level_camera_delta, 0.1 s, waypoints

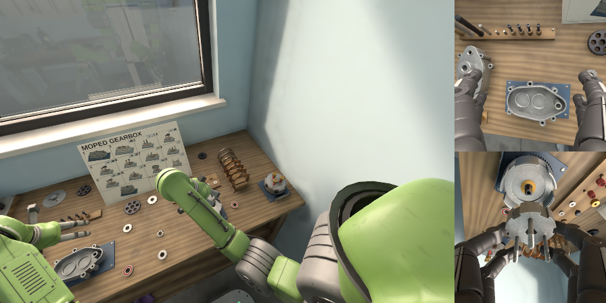R -72 617 366, 30 87 40, -80 0 60, 55, tips 18 -35 147, 18 36 147, -18 21 144, -18 -21 145. L -554 608 197, -29 91 30, 89 15 43, 126, tips 18 74 147, 18 -74 147, -18 -74 147, -18 74 147. Base. Camera 774, 0 72 70, 100 0 0

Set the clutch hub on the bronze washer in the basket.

R502544500500499500485t500510498i499484497m500501500r500499500 L499500500 B501500500
